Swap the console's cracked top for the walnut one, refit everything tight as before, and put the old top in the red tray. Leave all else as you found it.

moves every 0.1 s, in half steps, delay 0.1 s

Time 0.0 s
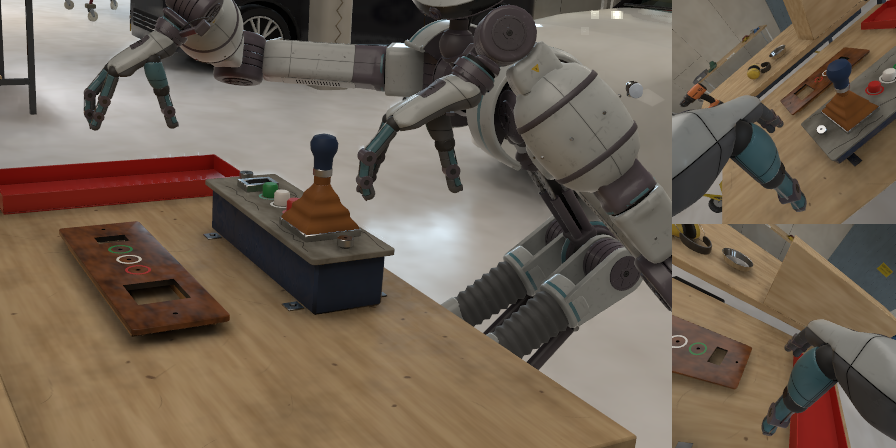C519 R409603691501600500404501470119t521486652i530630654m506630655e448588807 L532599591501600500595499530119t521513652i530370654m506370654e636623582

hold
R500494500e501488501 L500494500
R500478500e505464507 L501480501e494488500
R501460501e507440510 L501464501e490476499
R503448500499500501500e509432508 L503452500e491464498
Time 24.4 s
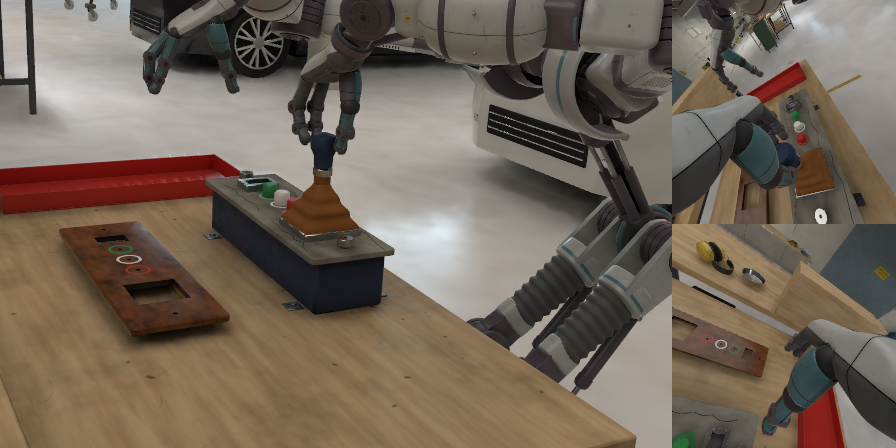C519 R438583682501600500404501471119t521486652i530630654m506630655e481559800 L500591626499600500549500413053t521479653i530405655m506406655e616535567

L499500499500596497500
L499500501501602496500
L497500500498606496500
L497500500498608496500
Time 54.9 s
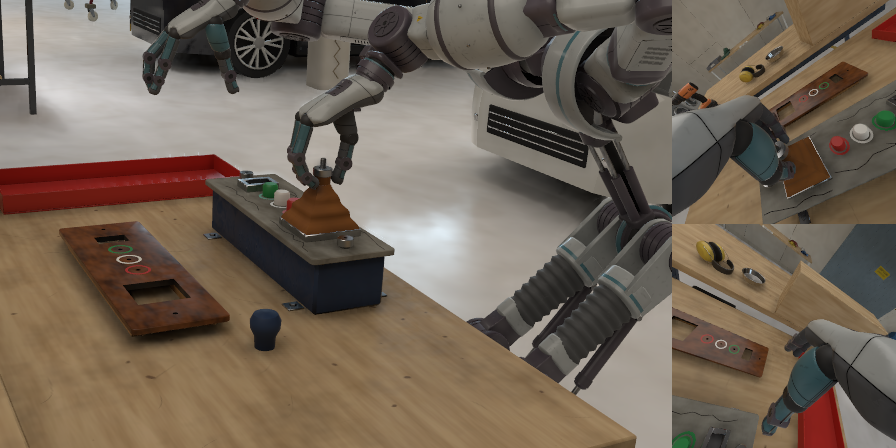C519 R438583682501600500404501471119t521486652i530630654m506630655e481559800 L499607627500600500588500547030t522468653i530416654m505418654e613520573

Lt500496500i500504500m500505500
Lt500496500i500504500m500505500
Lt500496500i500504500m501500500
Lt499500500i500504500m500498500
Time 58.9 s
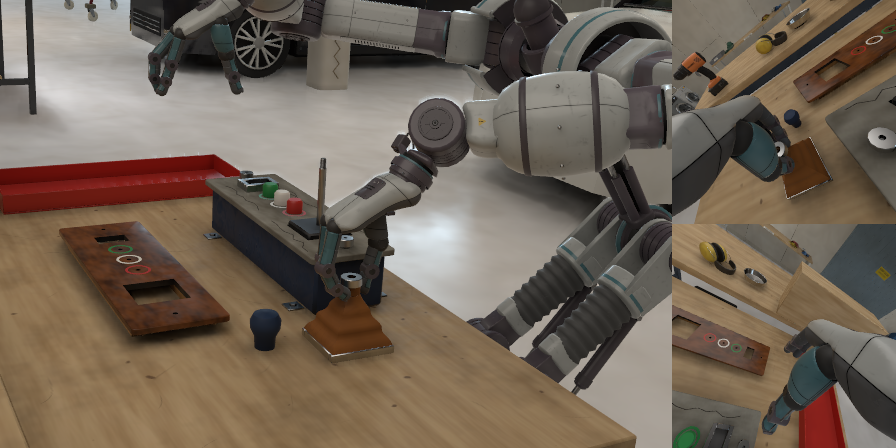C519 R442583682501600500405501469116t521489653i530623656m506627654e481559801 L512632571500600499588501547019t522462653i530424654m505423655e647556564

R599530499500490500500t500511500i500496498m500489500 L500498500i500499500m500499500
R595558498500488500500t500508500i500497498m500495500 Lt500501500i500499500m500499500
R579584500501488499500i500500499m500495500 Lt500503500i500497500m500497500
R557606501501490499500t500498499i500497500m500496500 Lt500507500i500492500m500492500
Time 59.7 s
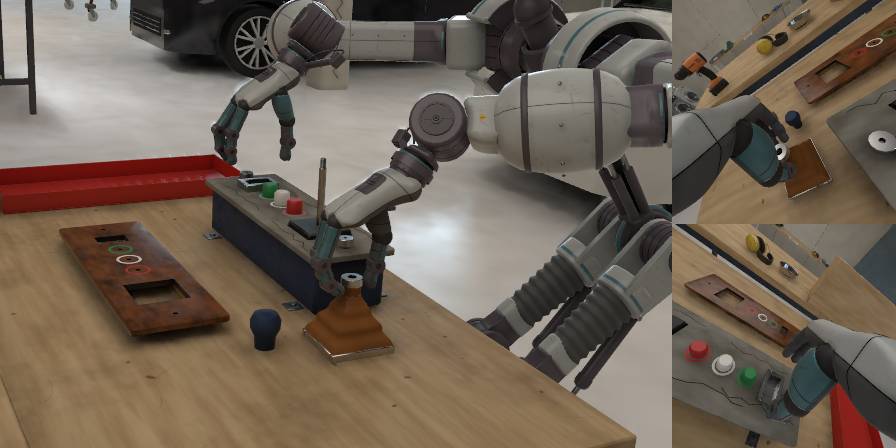C519 R469618682500600501411500454081t522509654i530610655m506612654e483578809 L512627571500600500588500547042t522473653i530411654m505411655e648556564

R503544500t500495500i500502500m500501500 L509412484
R503522500499498499500 L522416461
L532430439
L539456425
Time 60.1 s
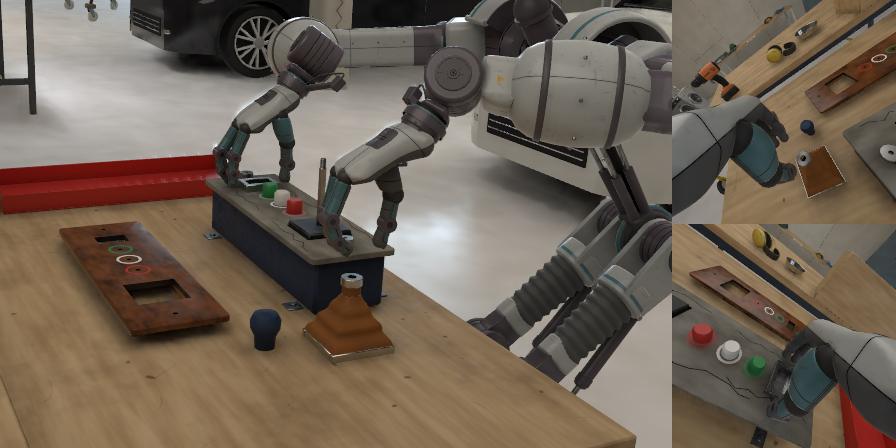C519 R470624682500600500412500453087t521505654i530612655m506612654e483581810 L516609563500600500588500547043t522473653i530410654m506410655e654561564

Rt500499500 L541476421
L534494434
L522498455
L511500480
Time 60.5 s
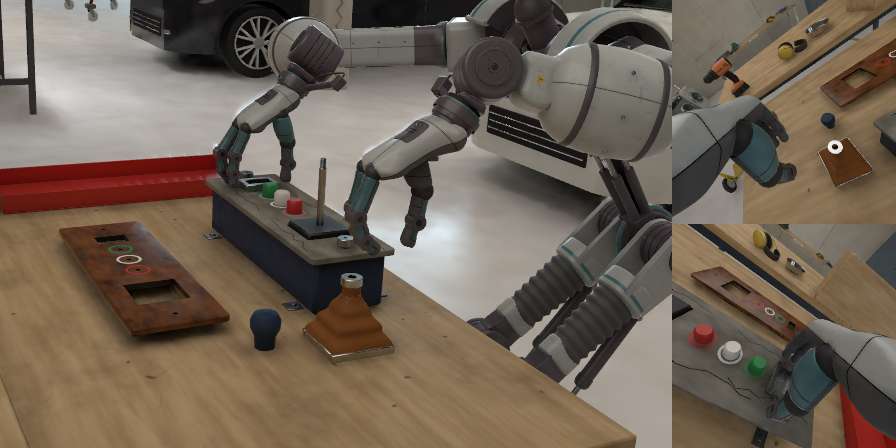C519 R470623682500600500412500453088t521504654i530612655m506612654e483581810 L523607549500600500588500547043t522473653i530410654m506410655e660571566

hold
L500500500
hold
hold
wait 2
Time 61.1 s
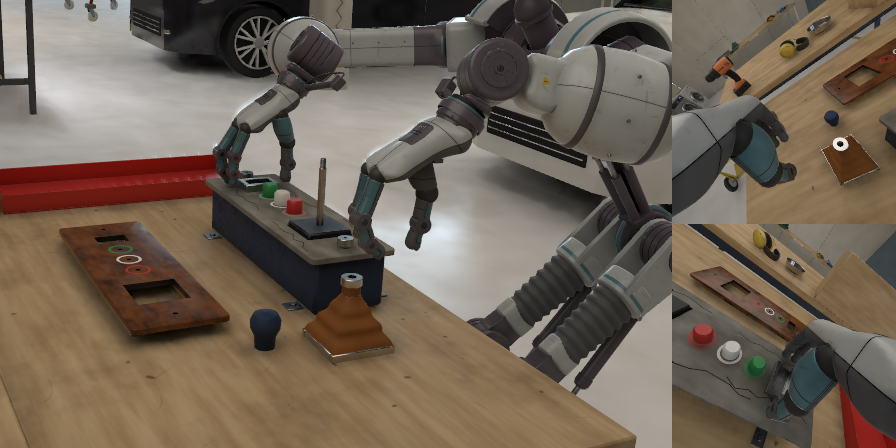C519 R470623682500600500412500453088t521504654i530612655m506612654e483581810 L524606548500600500588500547043t522473653i530410654m506410655e660572566

hold
R500508500501500501500t500502500i500499500m500496500
R501516501t500504500i500497500m500495500
Rm500495500
R500504500t500504500i500497500m500495500
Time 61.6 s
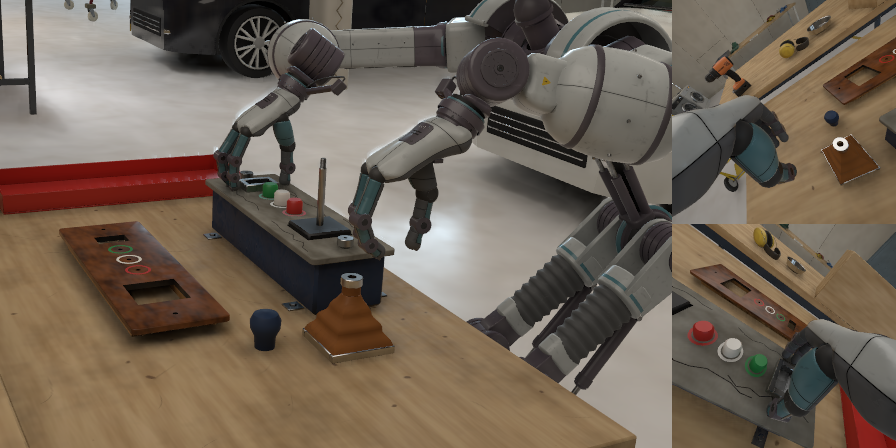C519 R470625682500600501412500453083t521506654i530610655m506608654e483582810 L524606548500600500588500547043t522473653i530410654m506410655e660572566

Ri500497500m500495500
Rt500504500i500497500m500495500
Ri500497500m500495500
Rt500504500i500497500m500495500
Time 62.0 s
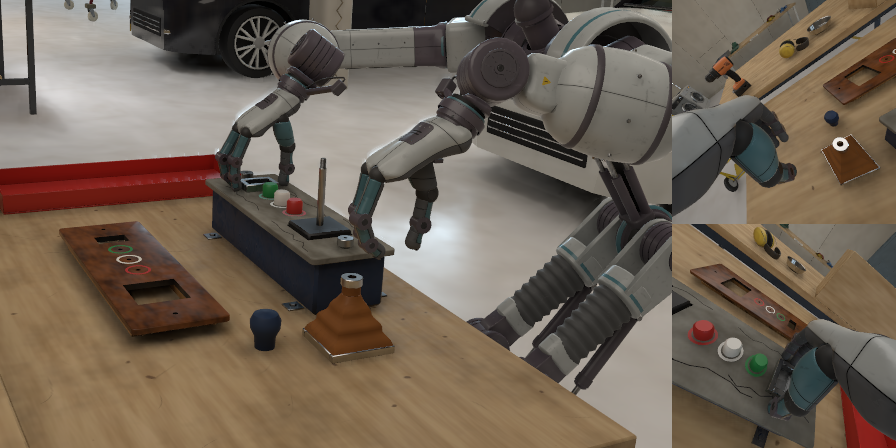C519 R470625682500600501412500453075t521509653i530607655m506602655e483582810 L524606548500600500588500547043t522473653i530410654m506410655e660572566

Rt500504500i500496500m500495500
Rt500504500m500495500
Rt500504500i500496500m499500500
Rt500504500i500496500m500501500
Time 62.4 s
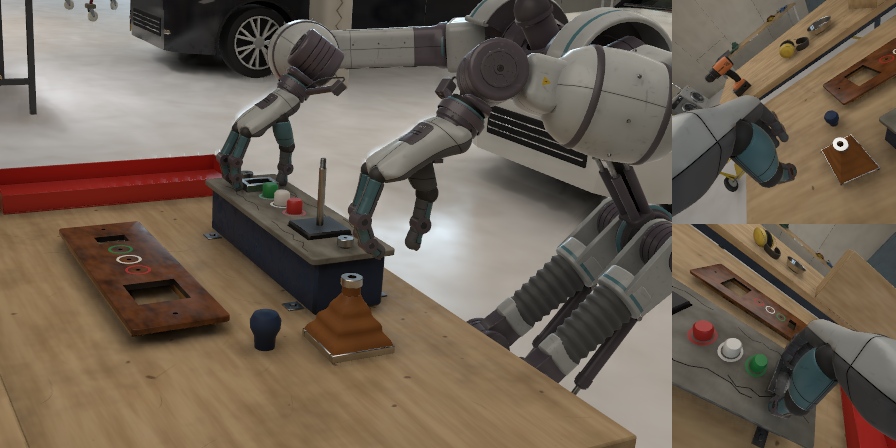C519 R470625682500600500412500453068t521512653i530603655m506598655e483582810 L524606548500600500588500547043t522473653i530410654m506410655e660572566

Rt500505500i500496500
Ri500495500
Rt500505500i500495500
R500500500t500503500i500498500m500498500
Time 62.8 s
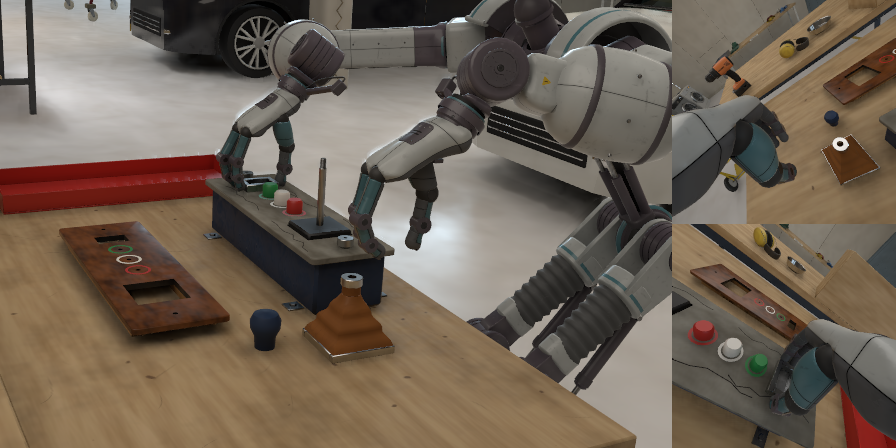C519 R470625682500600500412500453064t521515653i530599655m506600655e483582810 L524606548500600500588500547043t522473653i530410654m506410655e660572566

R500486500t501511499i500494499m500495499
R499468501t501519497i500488498m500493498
R489440512t502521497i500487498m500493498
R476426526t501522497i500485498m500491498
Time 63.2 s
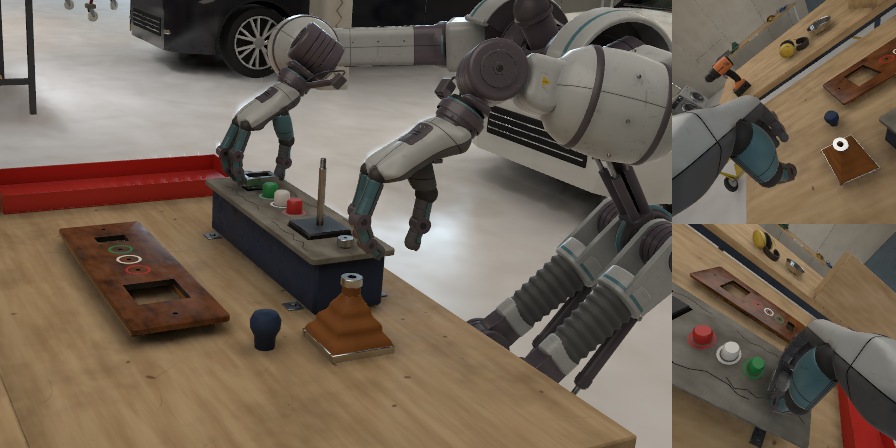C519 R470621683500600501412500453061t521517653i530598655m506598654e483580810 L524606548500600500588500547043t522473653i530410654m506410655e660572566

R451442553
R428474578
R420512587
R423540584
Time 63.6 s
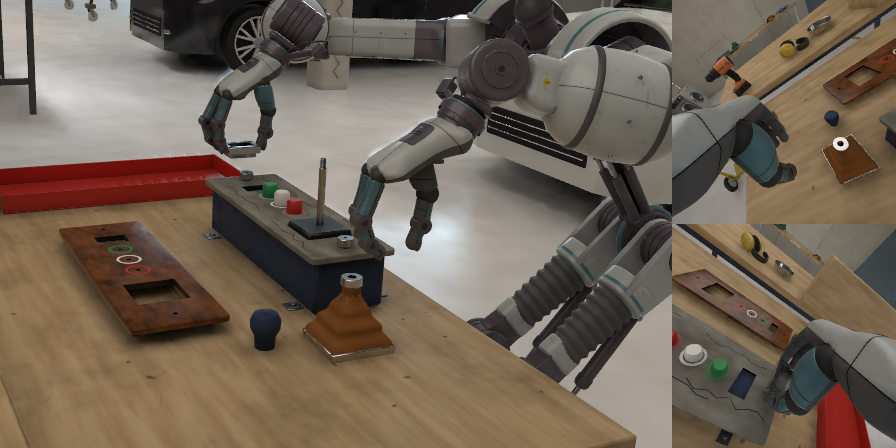C519 R455612698500600500412500453060t521517653i530598655m506598654e487575824 L524606548500600500588500547043t522473653i530410654m506410655e660572566

R435570568
R450592552
R469608534
R480610522
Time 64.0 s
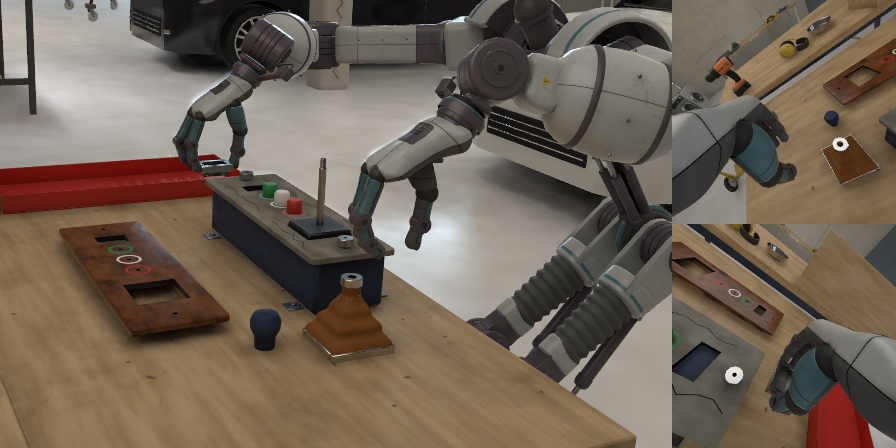C519 R444631710500600500412500453060t521517653i530598655m506598654e493584835 L524606548500600500588500547043t522473653i530410654m506410655e660572566

R491594510e510534509
R497570503
R500546500
R500530500
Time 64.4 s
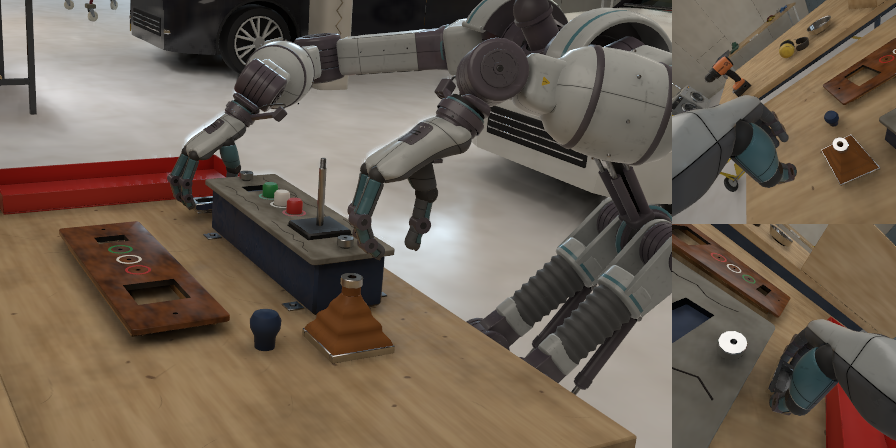C519 R443647711500600500412500453060t521517653i530598655m506598654e494590836 L524606548500600500588500547043t522473653i530410654m506410655e660572566

R500512500
hold
R500506500
hold
Rt501517498i500489499m500494499
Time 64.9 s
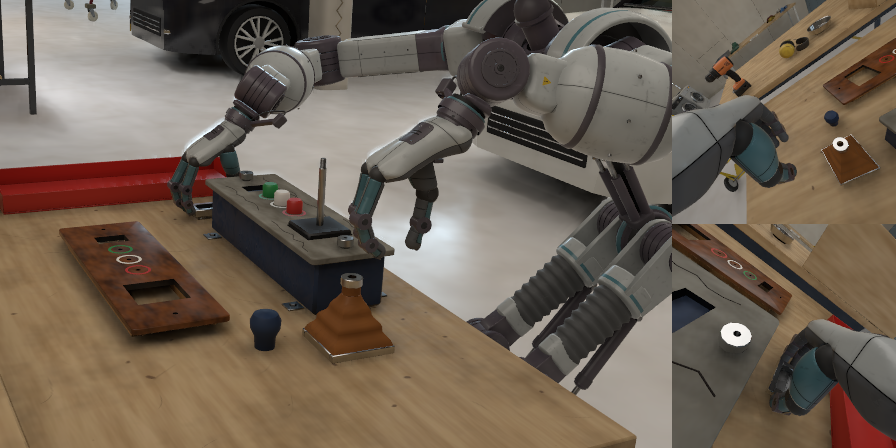C519 R443648711500600500412500453062t521516653i530598655m506598654e494591836 L524606548500600500588500547043t522473653i530410654m506410655e660572566

R500502500t500506500i500496500m500498500
R499500501t500499500i500501500m500501500
R499498501
Ri500501500m500501500
Rt500499500i500501500m500501500
R501496499t500497500i500503500m500503500
R501476499t500494500i500507500m500506500
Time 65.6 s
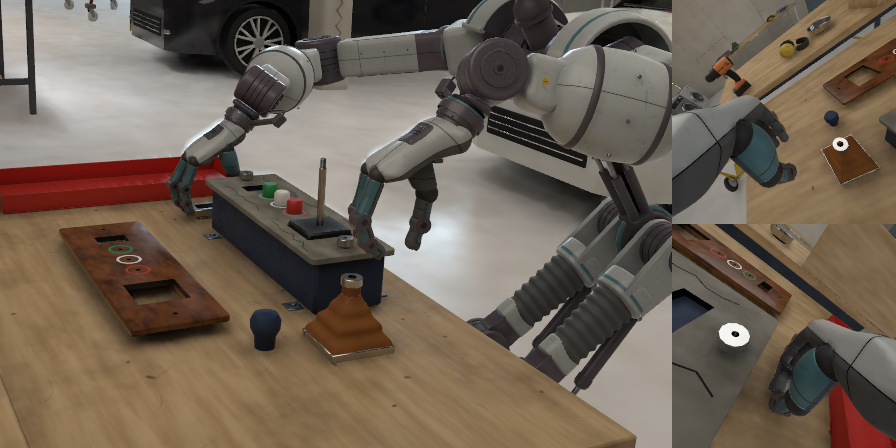C519 R442648711500600500412500453066t521514653i530601655m506601654e494591836 L524606548500600500588500547043t522473653i530410654m506410655e660572566

R503450497i500506500
R509420490t500498500
R519402477
R532402459m500501500
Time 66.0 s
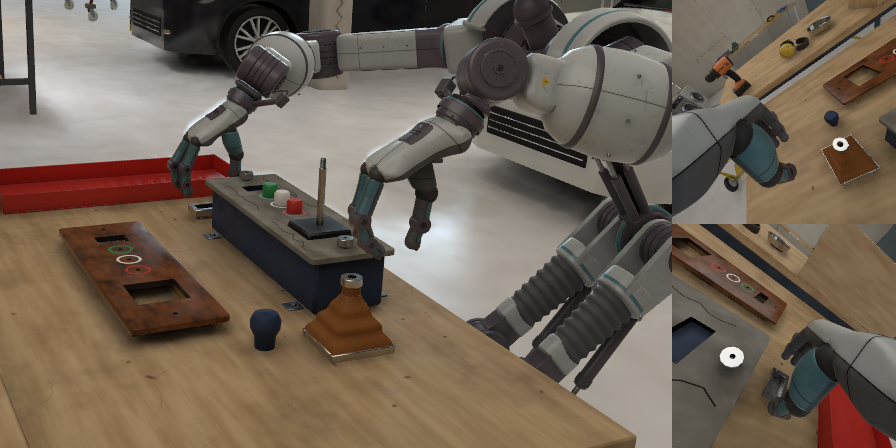C519 R445632709499600500412500453076t521509653i530606655m506606654e492585835 L524606548500600500588500547043t522473653i530410654m506410655e660572566

R547414443
R557432430e471466440
R565450418
R569466414
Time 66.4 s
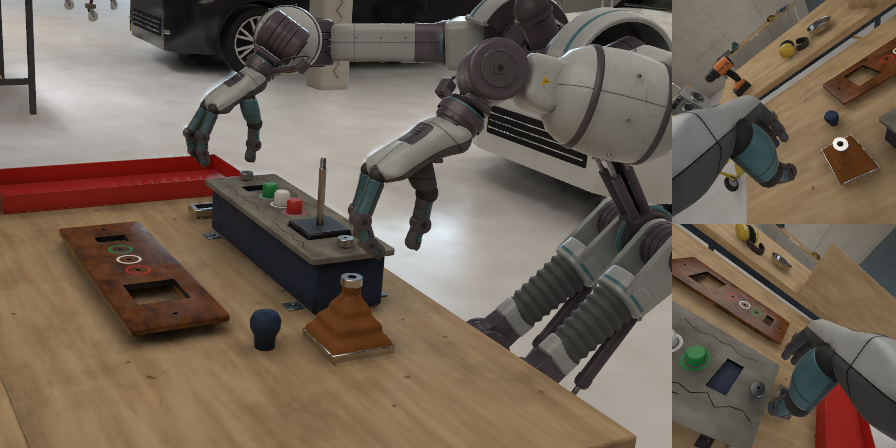C519 R456617694499600500412500453076t521510653i530606655m506606654e486578822 L524606548500600500588500547043t522473653i530410654m506410655e660571566

R573478412
R574490411
R570504412
R551530436
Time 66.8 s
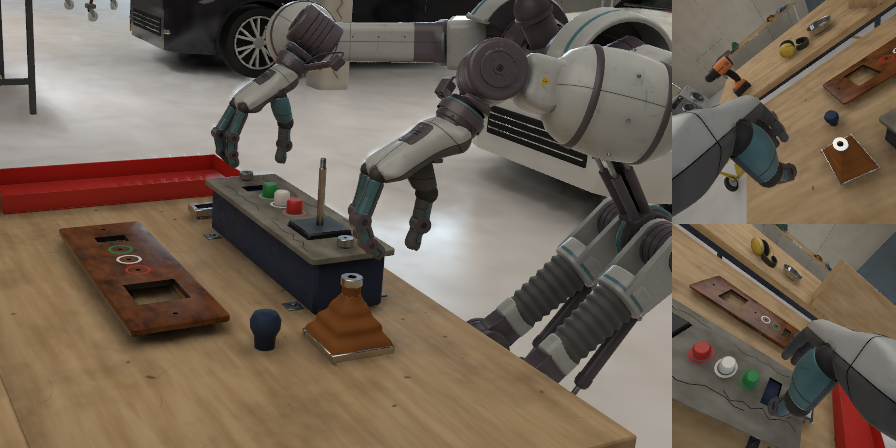C519 R472614675500600501412500453076t521510653i530606655m506606654e481577801 L524606548500600500588500547043t522473653i530410654m506410655e660571566

R530552462
R512554487
R501540499
R499522501
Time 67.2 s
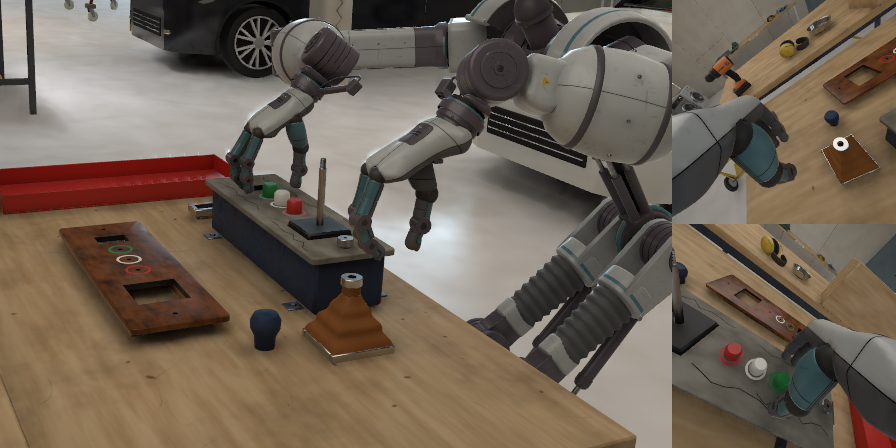C519 R476624670500600501412500453076t521510653i530606655m506606654e481582796 L524606548500600500588500547043t522473653i530410654m506410655e660572566

hold
hold
hold
hold
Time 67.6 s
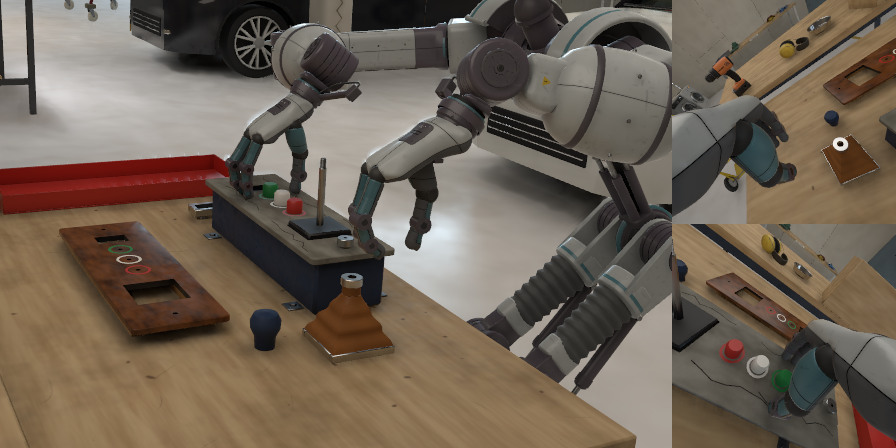C519 R476625670500600500412500453076t521510653i530606655m506606654e481583796 L524606548500600500588500547043t522473653i530410654m506410655e660572566

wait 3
Rt500504500i500497500m500497500
R500500503t500505500i500495500m500495500
Rt500505500i500495500m500495500
Rt500504500i500495500m500495500
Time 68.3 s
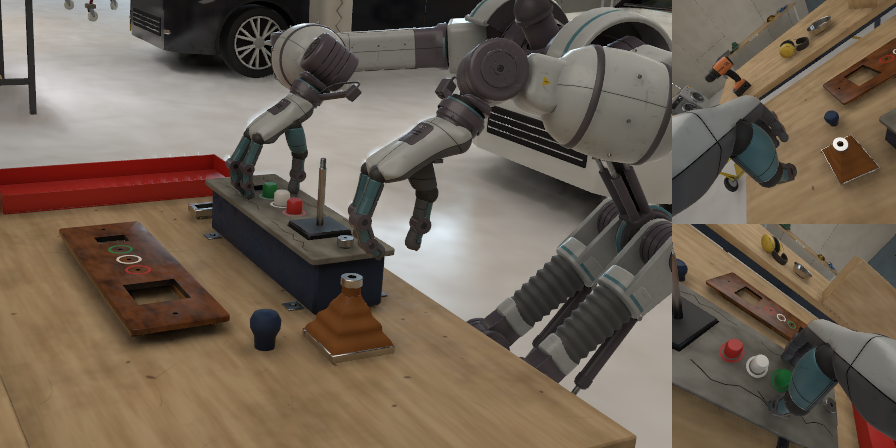C519 R476625670500600500412500453067t521514653i530602655m506602654e481583797 L524606548500600500588500547043t522473653i530410654m506410655e660572566

Rt500504500i500495500m500495500
Rt500504500i500495500m500495500
Rt500504500i500495500m500495500
Rt500504500i500495500m500495500
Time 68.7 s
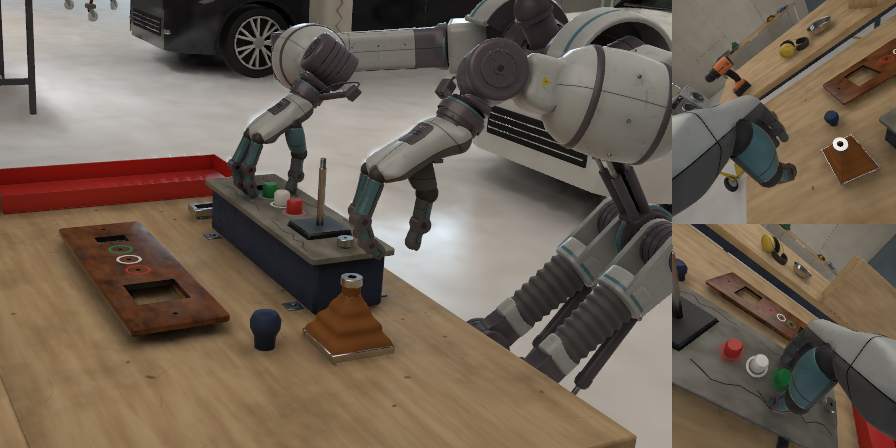C519 R476625670500600501412500453056t521519653i530596655m506595654e481583797 L524606548500600500588500547043t522473653i530410654m506410655e660572566

Rt500504500i500495500m500495500
Rt500504500i500495500m500495500
Rt500504500i500495500m500495500
Rt500504500i500495500m500495500
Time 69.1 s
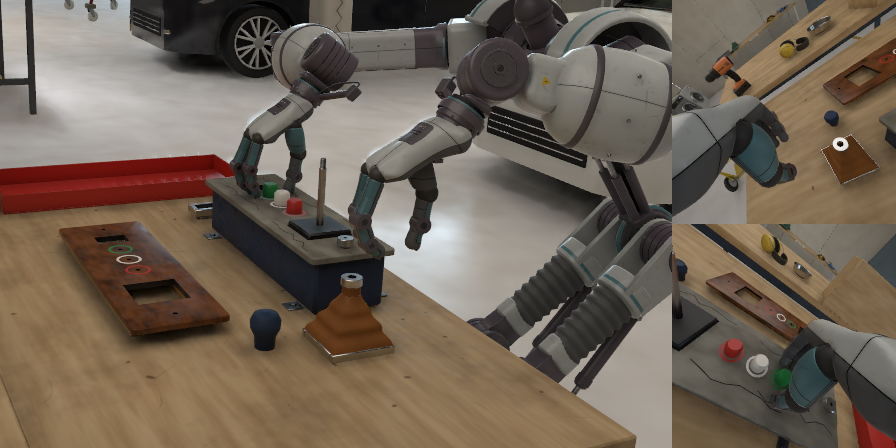C519 R476625670500600501412500453045t521523653i530589655m506589654e481583797 L524606548500600500588500547043t522473653i530410654m506410655e660572566

Rt500504500i500495500m500495500
Rt500504500i500495500m500495500
Rt500505500i500495500m500495500
Rt500505500i500495500m500495500
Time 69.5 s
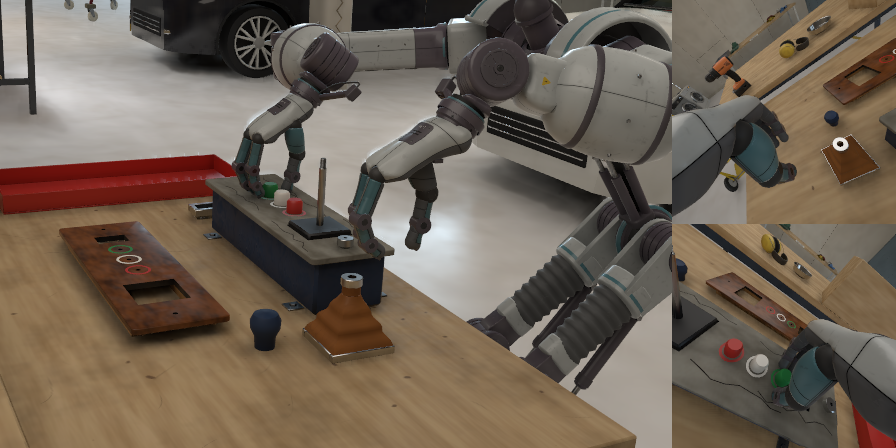C519 R476625670500600501412500453034t522528653i530583655m506582654e481583797 L524606548500600500588500547043t522473653i530410654m506410655e660572566

Rt500505500i500495500m500495500
Rt500505500i500494500m500495500
Rt500505500i500494500m500495500
Rt500505500i500499500m500495500
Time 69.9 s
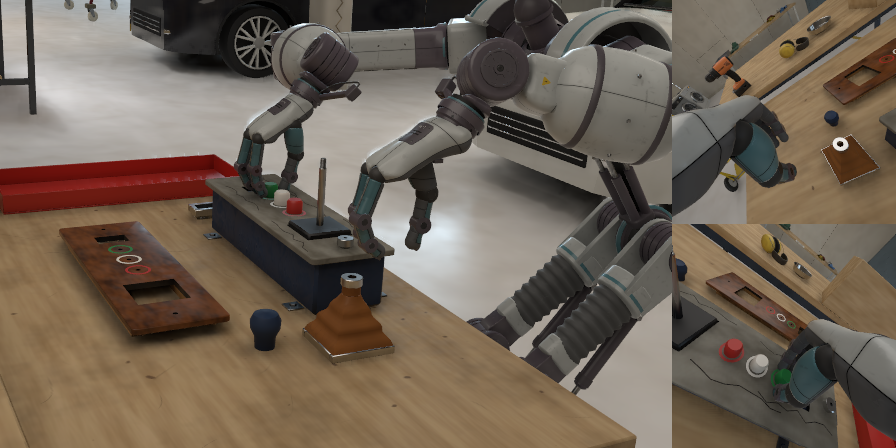C519 R476625670500600500412500453023t522534653i530578655m506577654e481583797 L524606548500600500588500547043t522473653i530410654m506410655e660572566

Rt500502500m500499500
Rt501514496i500488496m500496498
Rt502528490i500478492m500491495
Rt502528490
Ri499479493m501490496
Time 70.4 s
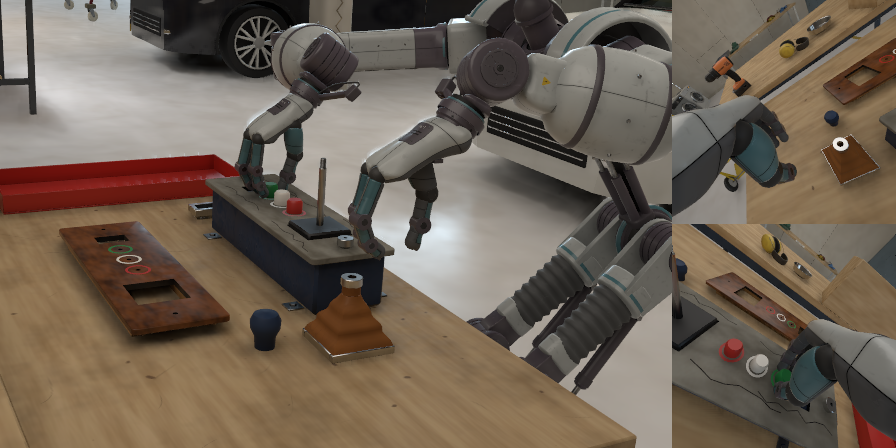C519 R476625670500600501412500453017t522538653i531576655m505575654e481583797 L524606548500600500588500547043t522473653i530410654m506410655e660572566

R500500500t502530489i498477492m501489496
Rt503534487i498475490m501488495
R500498500t504538484i498473488m501487494
R501484501
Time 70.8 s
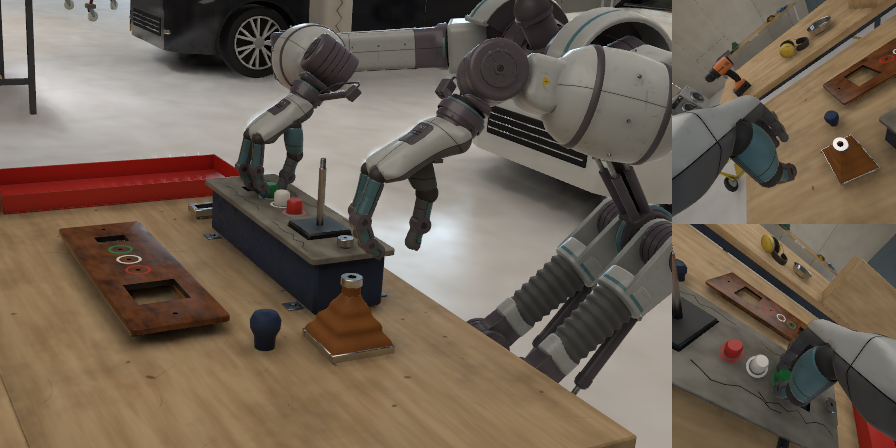C519 R476625670500600500412500453016t522538653i531575655m506574654e481583797 L524606548500600500588500547043t522473653i530410654m506410655e660572566

R501472501
R501474501
hold
hold
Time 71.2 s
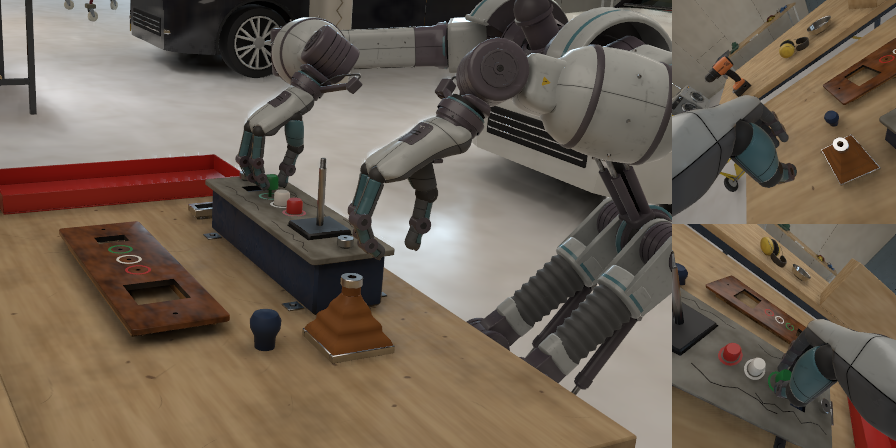C519 R477621670500600500412500453016t521538653i528575655m506574654e481580797 L524606548500600500588500547043t522473653i530410654m506410655e660571566

hold
hold
R490480502t504535486i501475490m501488495
R475464507t503529489i501479492m501490496
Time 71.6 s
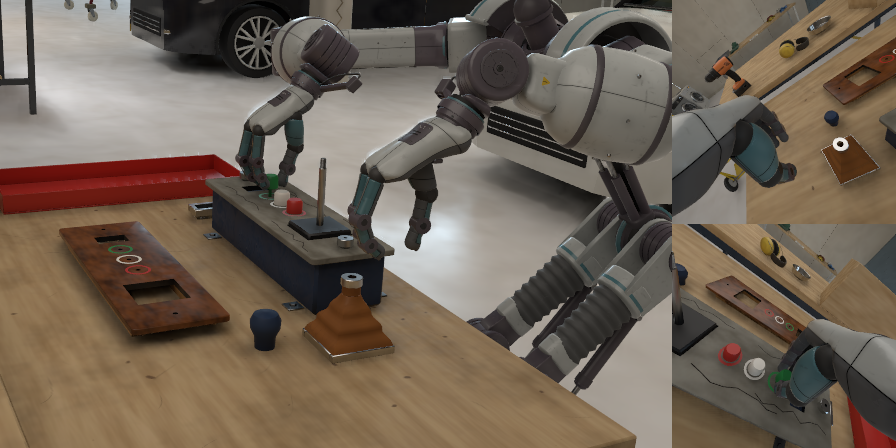C519 R476621670500600501412500453016t521538653i529575655m506574654e481580797 L524606548500600500588500547043t522473653i530410654m506410655e660572566

R440468515t503525491i499482493m500491496
R405482524t503522493i498484494m500491496
R384494529t503521494i498485495m500492497
R377504530t503520494i499486495m501493497
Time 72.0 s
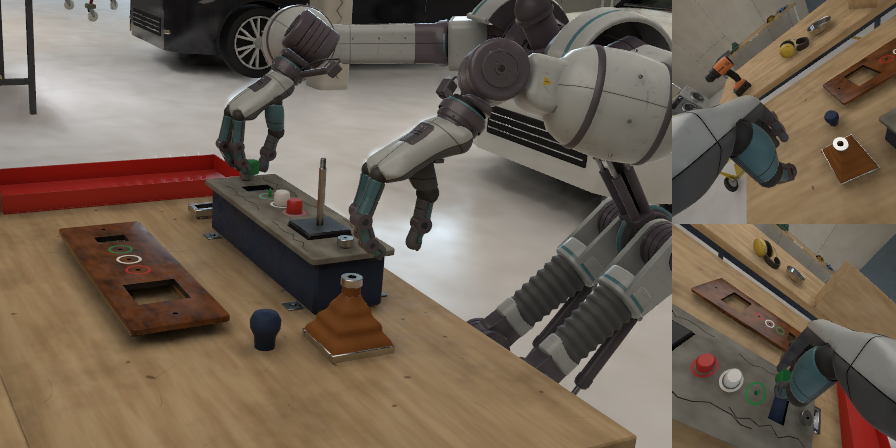C519 R461615674500600501412500453017t521537653i531574655m505575654e481577802 L524606548500600500588500547043t522473653i530410654m506410655e660572566

R379512530t503519494i499487495m501494497
R381518529t503518495i499488496
R381526529
R384534529t503517495m500494498
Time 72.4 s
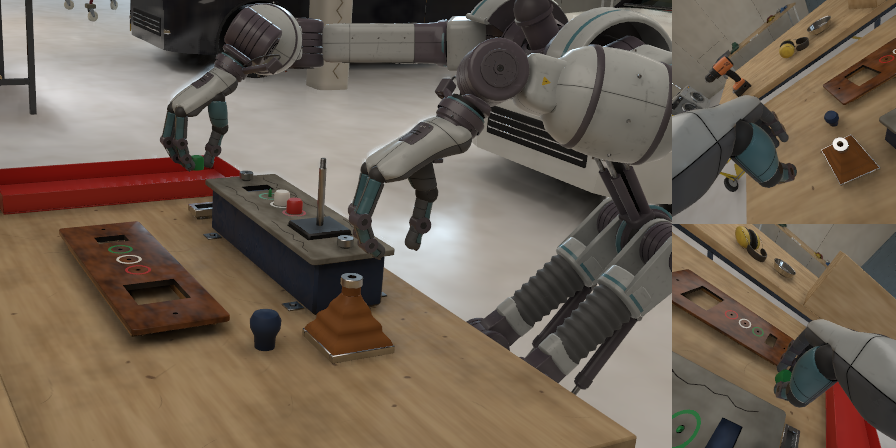C519 R434618680501600501412501453017t521537653i530574655m506575654e482578805 L524606548500600500588500547043t522473653i530410654m506410655e660572566

R389550528
R398566525i500488496
R417586519
R438598514
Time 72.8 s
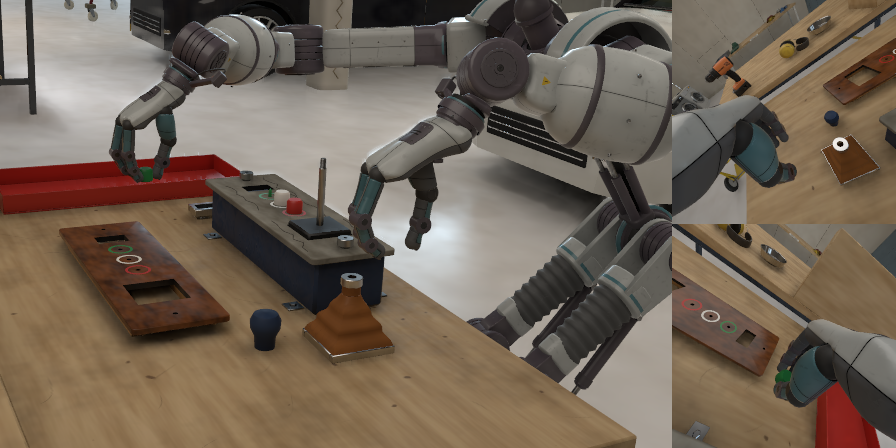C519 R411630686501600501412501453017t521537653i530575655m505574654e482583803 L524606548500600500588500547043t522473653i530410654m506410655e660572566

R465592508
R486572503
R499550499
R501532499
